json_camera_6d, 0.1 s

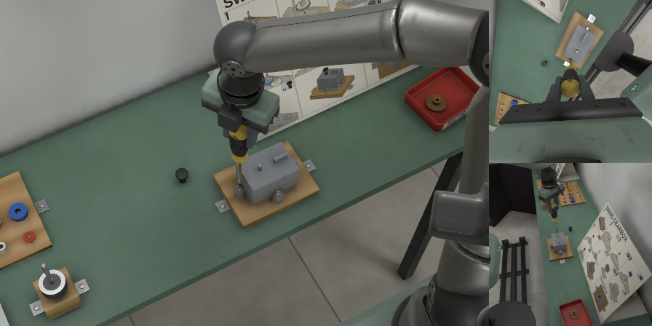R -7 -46 1311, -1 50 87, 89 41 -22, 31. Camera 1331, 1 -50 -86
{"arm": {"position": [-0.007, -0.046, 1.311], "rotation": [0.464, -0.766, 0.445, 0.886, 0.408, -0.222], "gripper": 0.031}}

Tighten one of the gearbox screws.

{"arm": {"position": [-0.007, -0.041, 1.320], "rotation": [0.409, -0.785, 0.465, 0.912, 0.359, -0.196], "gripper": 0.025}}
